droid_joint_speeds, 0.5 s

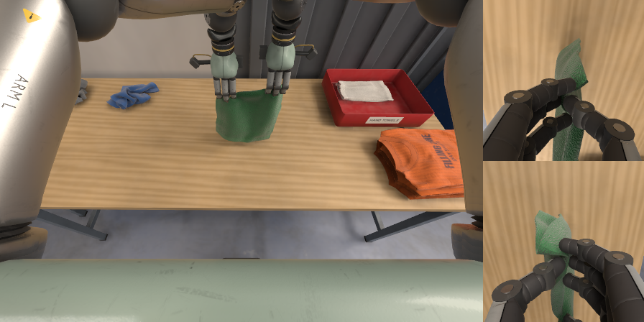R joints 116 5 -129 61 -71 40 -36, 662 -106 1085, 0 0 -100, -100 0 0, 2, tips 0 -7 143, 23 5 144, 0 13 147, -23 5 145. L joints 113 -3 -131 56 -67 42 -32, 661 48 1060, -1 0 -100, 100 -1 -1, 1, tips 0 9 145, 23 4 143, 0 -9 148, -23 5 144. Torso joints 781. Base. Head 0 57. Camera 128 -1 1493, 54 0 -84, 0 -100 0

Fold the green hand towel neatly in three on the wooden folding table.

[-0.07, 0.24, 0.17, 0.48, 0.10, -0.36, 0.29, 1.00, 0.000, 0.000, 0.000, 0.000, 0.000, 0.000, 0.000, 0.000, 0.000, 0.000, 0.000, 0.000, -0.07, 0.22, 0.19, 0.47, 0.07, -0.41, 0.28, 1.00, 0.000, 0.000, 0.000, 0.000, 0.000, 0.000, 0.000, 0.000, 0.000, 0.000, 0.000, 0.000, 0.000, 0.000, 0.000, 0.000, 0.00, 0.00]
